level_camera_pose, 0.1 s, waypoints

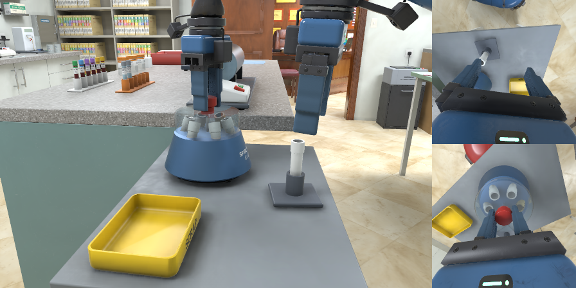R -17 129 647, 0 100 0, 54 0 84, 35. L 131 109 458, -5 100 4, -38 1 -92, 94. Base. Camera 271, 0 31 95, 100 0 0
R496532412500600500554500584035 L533527365495600504462501408094 B500500500

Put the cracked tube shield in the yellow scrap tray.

R496532412500600500516500599000 L533527365495600503462501408094
